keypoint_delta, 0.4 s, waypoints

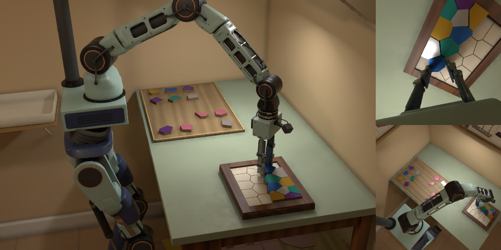R 234 853 1326, 0 100 -1, -56 0 -83, 46. Base. Camera 907, -1 47 89, 100 3 0

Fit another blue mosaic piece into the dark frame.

R502502497497500495502501503 B500500500
